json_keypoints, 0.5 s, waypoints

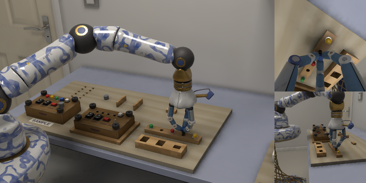R 448 -445 68, 0 0 -100, -100 -1 0, 10, tips 0 -12 146, 12 6 146, -13 7 146. Base. Camera -598 -894 766, 77 46 -44, 48 -87 -7
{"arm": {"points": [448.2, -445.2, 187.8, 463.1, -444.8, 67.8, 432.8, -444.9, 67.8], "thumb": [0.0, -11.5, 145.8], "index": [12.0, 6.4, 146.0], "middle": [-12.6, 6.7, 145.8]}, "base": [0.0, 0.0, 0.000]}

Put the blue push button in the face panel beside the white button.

{"arm": {"points": [444.1, -379.0, 239.9, 453.6, -375.4, 119.9, 435.1, -382.9, 119.9], "thumb": [0.0, -2.8, 141.2], "index": [-1.0, -0.4, 138.4], "middle": [1.4, 0.7, 138.8]}}
